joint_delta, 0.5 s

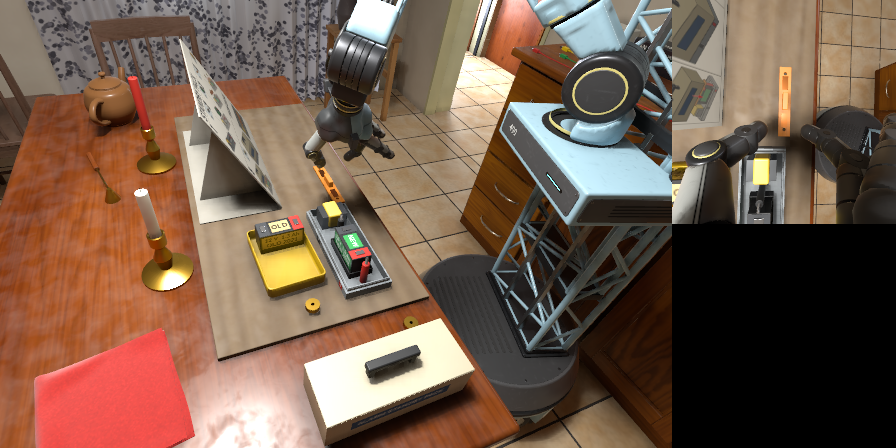R joints 40 45 61 124 -72 66 -130, 594 -30 136, 5 -38 -92, -96 -28 7, 45, tips 0 -35 176, 30 125 157, 0 33 178, -30 125 157. Torso joints 469. Camera 681 741 648, -10 -72 -68, -100 7 7

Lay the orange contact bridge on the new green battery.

R522533457506434460506501t500500500i500500500m500500501r500500500
